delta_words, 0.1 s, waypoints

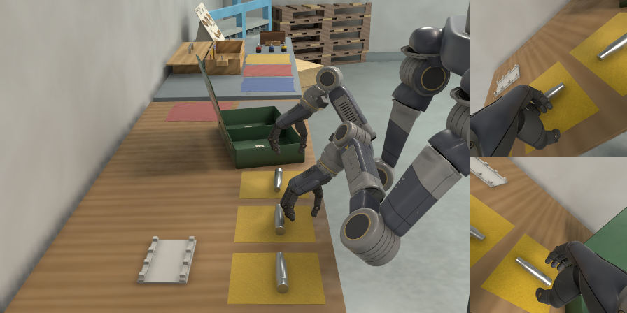R 136 590 1461, 1 100 0, -100 1 6, 50, tips 15 14 124, 21 79 126, 4 79 125, -12 80 122, -28 81 109. L 152 672 1232, 0 100 0, 100 0 -6, 40, tips 15 -19 125, 21 -74 126, 4 -74 125, -13 -75 122, -27 -77 109. Base. Camera 1542, -1 38 92, 100 4 0

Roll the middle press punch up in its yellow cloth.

R near 1 tipaway 0 open 1t500500500i500500500m500500500r500500500l501500500 L right 0 close 2t500498500i500502500m500502500r500502500l500501500 B500500500
